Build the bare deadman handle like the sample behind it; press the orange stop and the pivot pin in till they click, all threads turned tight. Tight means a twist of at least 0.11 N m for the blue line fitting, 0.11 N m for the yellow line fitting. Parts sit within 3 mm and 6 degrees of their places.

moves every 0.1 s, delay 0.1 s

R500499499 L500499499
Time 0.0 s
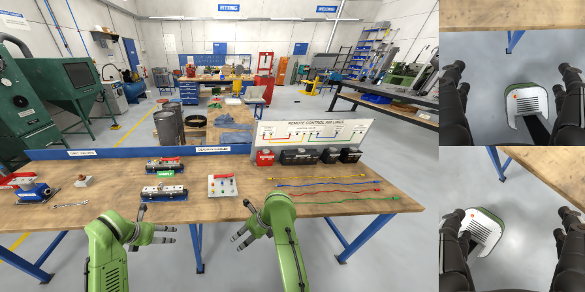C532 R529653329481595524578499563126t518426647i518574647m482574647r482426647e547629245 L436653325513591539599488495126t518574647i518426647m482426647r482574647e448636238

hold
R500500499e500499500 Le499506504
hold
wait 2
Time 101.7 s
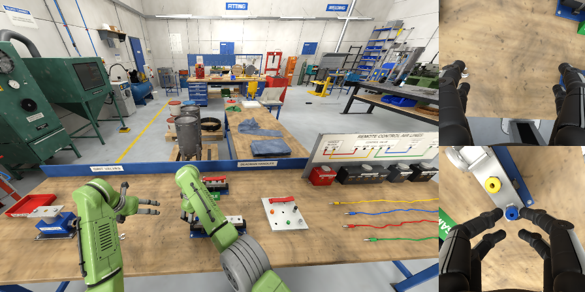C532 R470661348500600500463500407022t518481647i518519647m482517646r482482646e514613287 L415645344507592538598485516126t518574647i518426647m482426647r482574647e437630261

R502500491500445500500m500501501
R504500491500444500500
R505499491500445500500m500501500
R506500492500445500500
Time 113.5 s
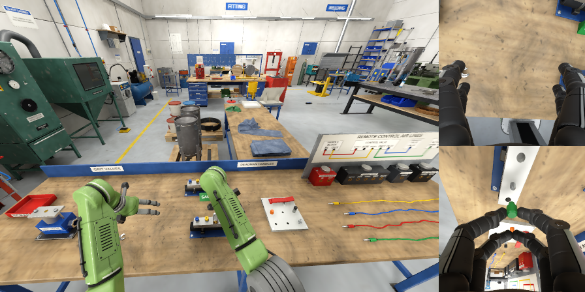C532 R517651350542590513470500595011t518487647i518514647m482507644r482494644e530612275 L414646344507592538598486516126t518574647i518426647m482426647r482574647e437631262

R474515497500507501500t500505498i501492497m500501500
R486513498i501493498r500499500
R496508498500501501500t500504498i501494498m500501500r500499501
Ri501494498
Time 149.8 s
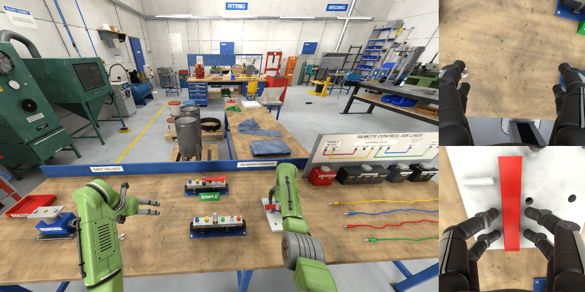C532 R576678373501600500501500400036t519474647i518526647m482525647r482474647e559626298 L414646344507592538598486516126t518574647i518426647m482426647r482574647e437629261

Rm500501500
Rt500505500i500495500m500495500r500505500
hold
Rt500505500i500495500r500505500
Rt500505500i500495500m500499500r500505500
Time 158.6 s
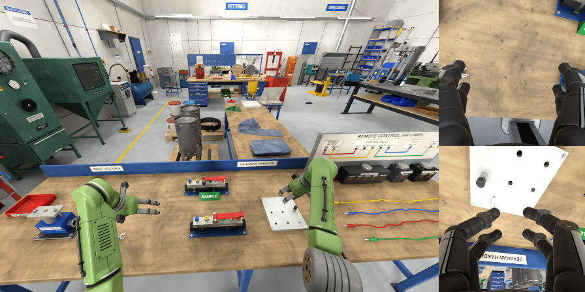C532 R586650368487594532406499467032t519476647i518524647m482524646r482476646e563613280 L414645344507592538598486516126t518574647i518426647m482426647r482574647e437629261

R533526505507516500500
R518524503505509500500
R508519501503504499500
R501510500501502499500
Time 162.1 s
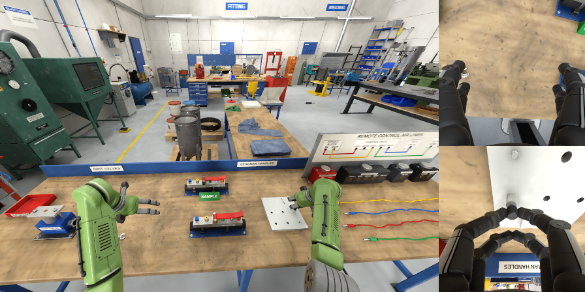C532 R598669371494591542401500486010t519488646i518514646m482507643r482495643e566624277 L414645344507592538598486516126t518574647i518426647m482426647r482574647e437629261

R499481499
R500473499
R499469498
R495466496500498498500
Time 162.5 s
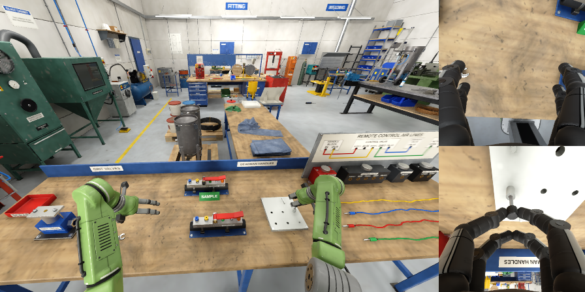C532 R598661371494591542401500486010t519488646i518514646m482507643r482495643e566620278 L414645344507592538598486516126t518574647i518426647m482426647r482574647e437629261

R487465493500495495500
R472467487501488490500
R459470480502482485500
R451478476503479481500
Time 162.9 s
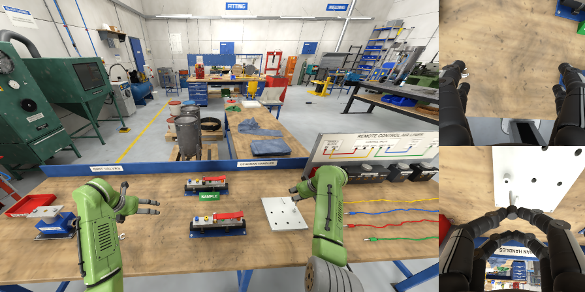C532 R592649368498591542403507479010t519488646i518514646m482507643r482495643e563618276 L414645344507592538598486516126t518574647i518426647m482426647r482574647e437629261

R449484475504477480500
R451491475504477481500
R453495475505476481500
R454498475506476481500
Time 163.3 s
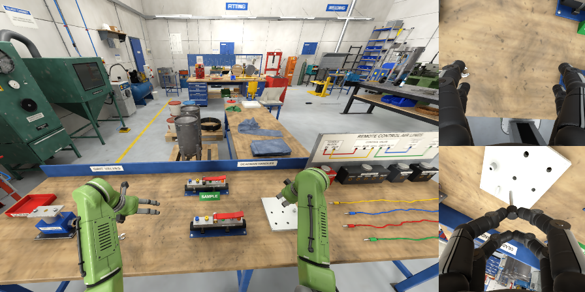C532 R571641358509587549422537450010t519488646i518514646m482507643r482495643e550625259 L414645344507592538598486516126t518574647i518426647m482426647r482574647e437629261

R455499476506476481500
R456501476507477481500
R457502476507477482500
R459503476508477483500
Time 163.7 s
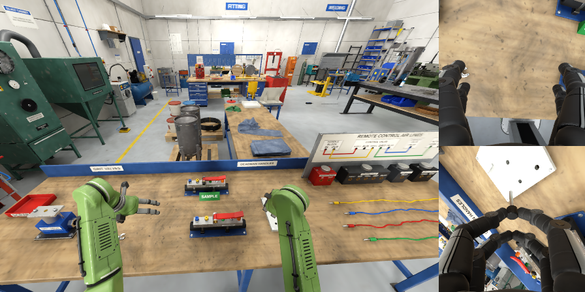C532 R555640350514579559451557435010t519488646i518514646m482507643r482495643e547630247 L414645344507592538598486516126t518574647i518426647m482426647r482574647e437629261

R461504476509476483500
R461506477509476483500
R462507477510477483500
R463508478511477483500
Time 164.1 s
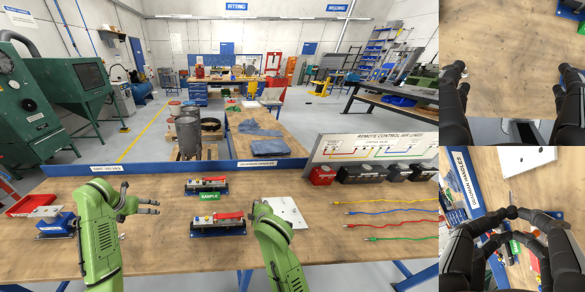C532 R536642340510567574495574433010t519488646i518514646m482507643r482495643e553636228 L414645344507592538598486516126t518574647i518426647m482426647r482574647e437629262

R464509478511477484500
R465509479511477484500
R465510480512477485500
R465512481513477485500
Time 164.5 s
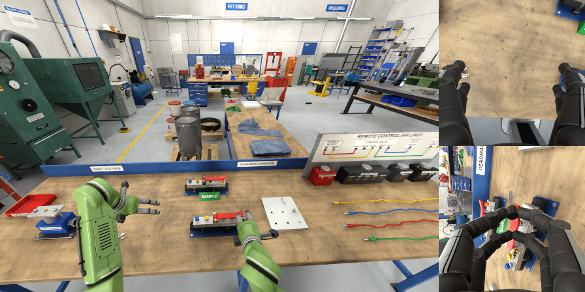C532 R522645333500555584529580447010t519488646i518514646m482507643r482495643e561637220 L414645345507592538598486516126t518574647i518426647m482426647r482574647e437629262

R466514482514477486500
R465517483514477486500
R465520485514478486500
R467523489513480488500
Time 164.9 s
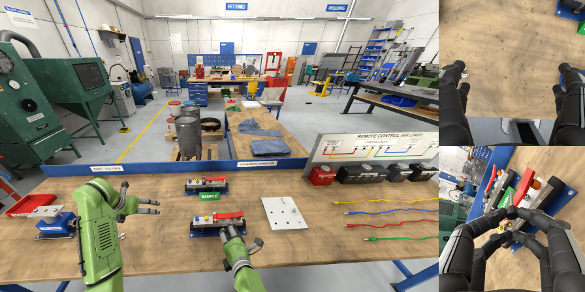C532 R507650326482540590558578477010t519488646i518514646m482507643r482495643e573637217 L414645345507592538598486516126t518574647i518426647m482426647r482574647e437629262

R471526493510484491500
R480524498506491495500
R489518502502496499500
R496510503
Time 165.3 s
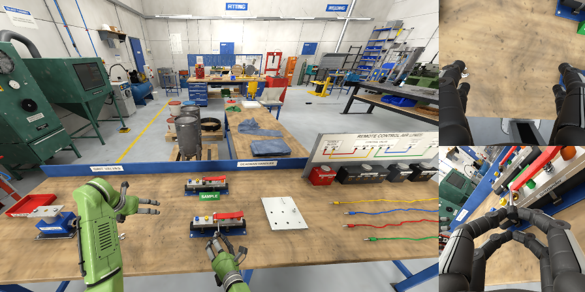C532 R495660324468530590571570502010t519488646i518514646m482507643r482495643e575640219 L414645345507592538598486516126t518574647i518426647m482426647r482574647e437629262

R500503501500500500500
hold
hold
hold
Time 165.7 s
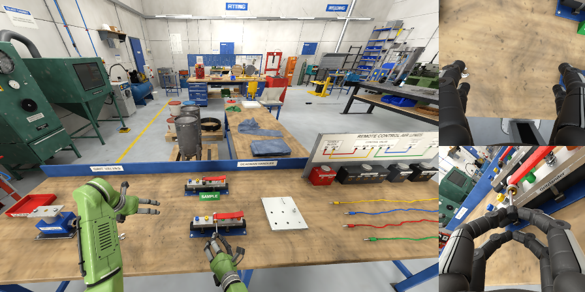C532 R494662325467530589571570503010t519488646i518514646m482507643r482495643e574641219 L414645345507592538598486516126t518574647i518426647m482426647r482574647e437629262

hold
hold
R501500499
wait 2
R501499499
hold
R499500500499501500500
R497502500498502500500
R495503500498503500500
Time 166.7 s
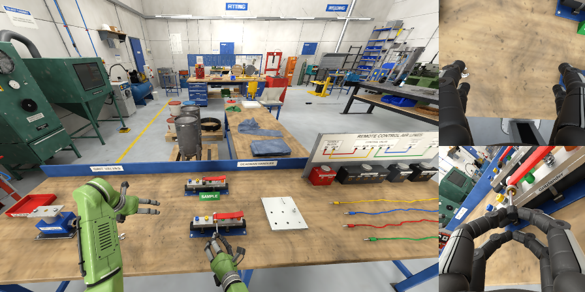C532 R494662325467531589571570502010t519488646i518514646m482507643r482495643e574641220 L414645345507592538598486516126t518574647i518426647m482426647r482574647e437629262

R496503500
R498502501
R499501502
R500500503
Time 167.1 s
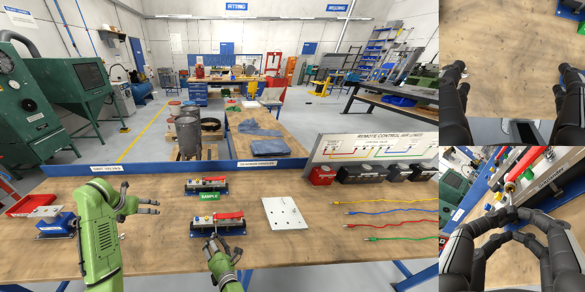C532 R493664325469532590571570499010t519488646i518514646m482507643r482495643e573642222 L414645345507592538598486516126t518574647i518426647m482426647r482574647e437629262

R500499505
R500499506
R500499506
R500500506
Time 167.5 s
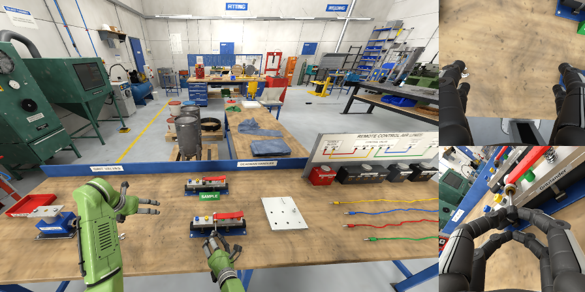C532 R493664327469532590571570499010t519488646i518514646m482507643r482495643e571643222 L414645345507592538598486516126t518574647i518426647m482426647r482574647e437629262

R500500506t500510496i500483493
R500499506
R500499506
R500499505
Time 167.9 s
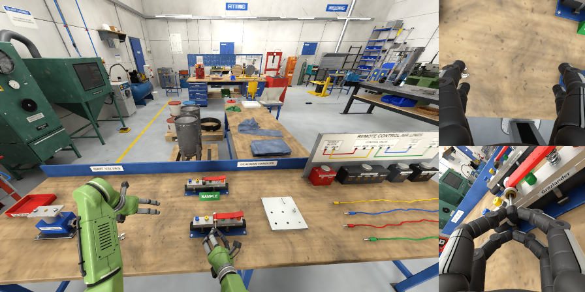C532 R492664331469532590571570499010t519487646i518514646m482507643r482495643e568643222 L414645345507592538598486516126t518574647i518426647m482426647r482574647e437629262

hold
hold
hold
Rt500514493i500480490m500488494r500512494
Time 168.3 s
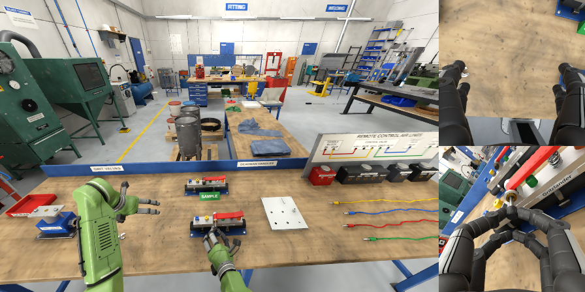C532 R492664332470532590571570499010t519488646i518514646m482506643r482495643e568643223 L414645345507592538598486516126t518574647i518426647m482426647r482574647e437629262

Rt500524487i500467480m500475485r500524484
Rt500531481i500458471m500467476r500533476
R500500504
R500500507i500458471m500468477r500533476
R500499509
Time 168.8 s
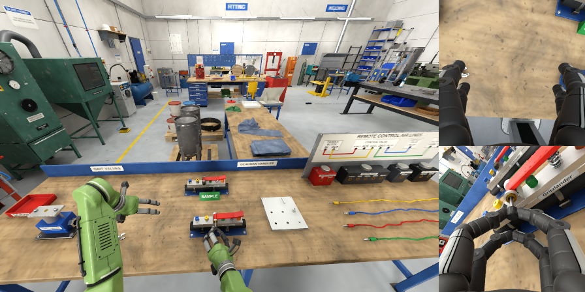C532 R492664332470532590571570499009t518489645i518513645m482505642r482496642e567644223 L414645345507592538598486516126t518574647i518426647m482426647r482574647e437629262

R500500510
R500500510
R499499512
R499499515
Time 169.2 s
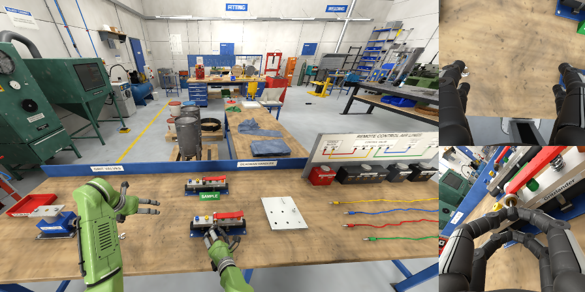C532 R493664335470532590571570499008t518489645i518514645m482505642r482496642e565644224 L414645345507592539598485516126t518574647i518426647m482426647r482574647e437629263

R499500516
R499500515
hold
hold
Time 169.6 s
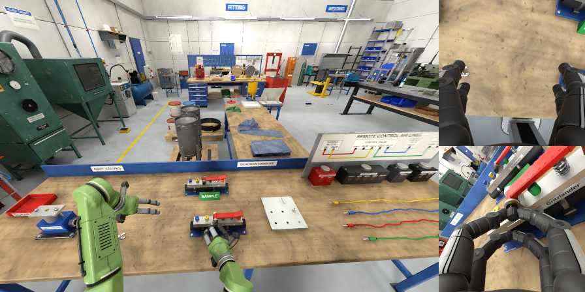C532 R492664338470532590571570499008t518489645i518514645m482505642r482496642e563644225 L414645345507592539598485516126t518574647i518426647m482426647r482574647e437629262

hold
R500500502t500523488i500466481m500474484r500526484
R500500499t500508497i500487496m500490496r500510496
R501500493t500499500i500499500m500501500r500499500
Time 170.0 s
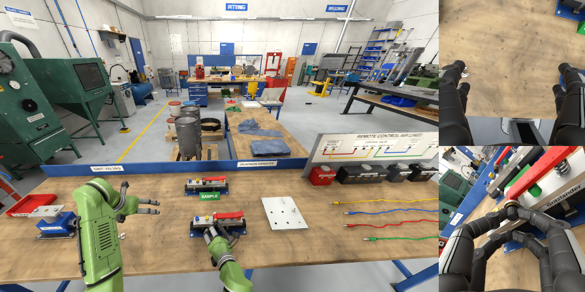C532 R492664338470532590571570499009t518489645i518514646m482505643r482495643e563645225 L414645345507592539598485516126t518574647i518426647m482426647r482574647e437629262

R501501488i500501500
R501501484t500499499i500501499m500501499r500499499
R501500484t500499499i500502499m500501499r500499499
R501499490t500498499m500503500r500497500
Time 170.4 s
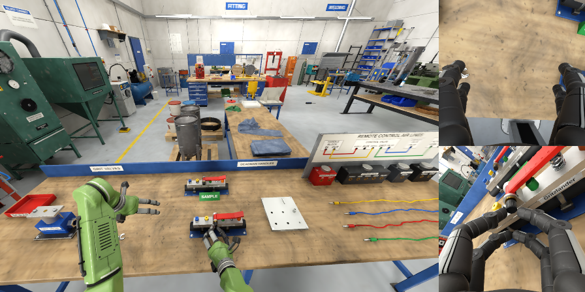C532 R492664333469533590571570499013t518487645i518515646m482508643r482493643e566644223 L414645344507592538598486516126t518574647i518426647m482426647r482574647e437629261

R501499496t500496501i500502500m500507502r500492502
Rt500496501i500502501m500508503r500491503
R500500500m500508503r500492503
Rr500495502
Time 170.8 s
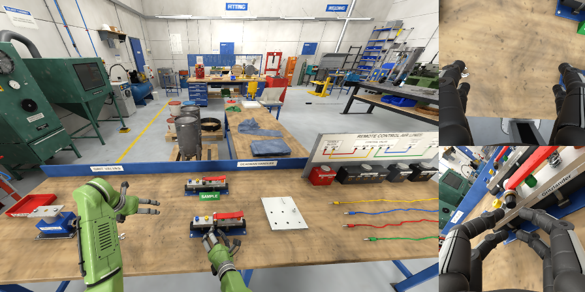C532 R493664332469532590571570499019t518482646i518518646m482515645r482485645e568643223 L414645345507592538598486516126t518574647i518426647m482426647r482574647e437629262

Rt500499501i500501500m500503501r500497501
Rt500503501i500495500m500497501r500504501
Rt500504500r500504500
Rt500505500m500495500r500505500
Rt500505500i500495500m500494500r500505500
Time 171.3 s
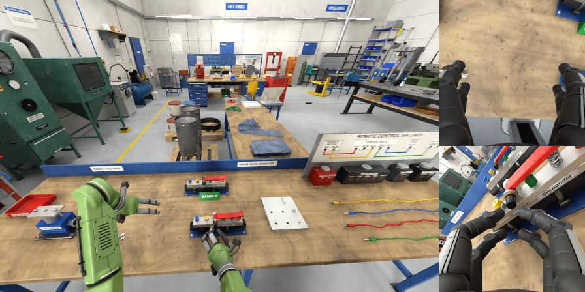C532 R492664332469532590571570499015t518484647i518515647m482516647r482485647e568643223 L414645345507592538598486516126t518574647i518426647m482426647r482574647e437629262

Rt500505500i500495500m500495500r500505500
Rt500505500i500495500m500495500r500505500
Rt500505500i500495500m500494500r500505500
Rt500505500i500495500m500494500r500505500
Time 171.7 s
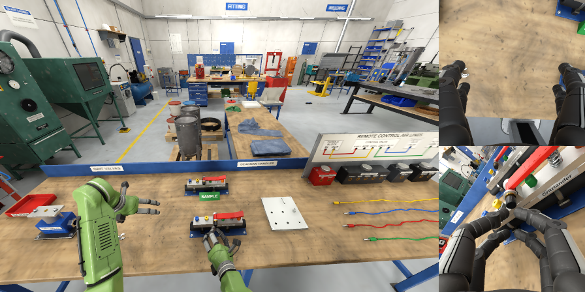C532 R492664332469532590571570499004t518490647i518510647m482510647r482490647e568643223 L414645345507592538598486516126t518574647i518426647m482426647r482574647e437629262

Rt501501500i500499500m500498500r500501500
Rt501510495i500485493m500484492r500516492
Rt500524486i500467479m500467478r500534478
R500500502t500528482i500462472m500462471r500539471
R500500505t500520488i500471481m500471481r500530481
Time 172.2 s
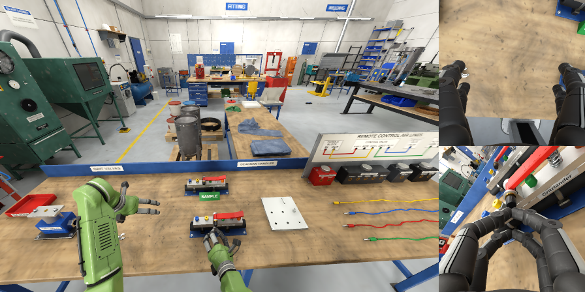C532 R492664332469532590571570499000t518495646i518505646m482505646r482495646e568643223 L414645345507592538598486516126t518574647i518426647m482426647r482574647e437629262

R500499509t500512492i500480488m500480488r500520488
R500499511t500505497i500490495m500490495r500510495
R500499514t500518490i500473483m500472482r500527482
R500499514t500530479i500458465m500457463r500542463
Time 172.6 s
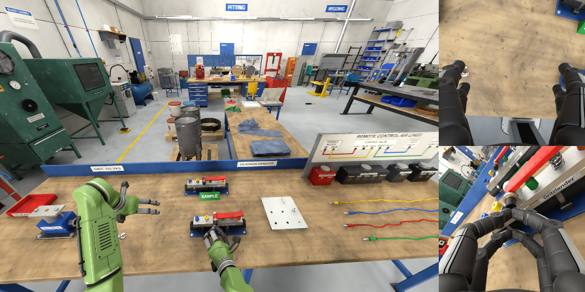C532 R492664335469532590571570499000t518495645i518506645m482506646r482495646e566644224 L414645345507592539598485516126t518574647i518426647m482426647r482574647e437629263

Rt501534474i500454458m500453455r500546456
Ri500454459m500454456r500546457
Rm500454457r500545458
Rt501533475
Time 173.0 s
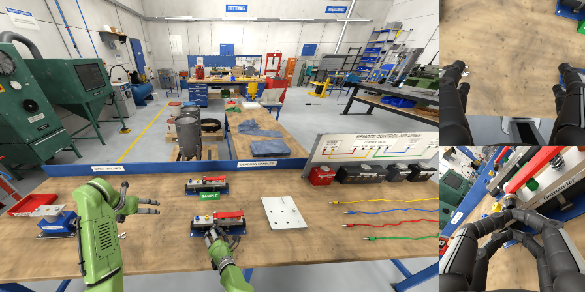C532 R493664336470532590571570499000t517496644i518505644m482505645r482496645e565644225 L414645345507592539598485516126t518574647i518426647m482426647r482574647e437629264

R500499509t501530479i500457466m500457463r500543464
R500499505t501514491i500476485m500475483r500524484
R500499501t501493501i500503500m500503499r500496499
R501499498t501485503i500514503m500514502r500485502
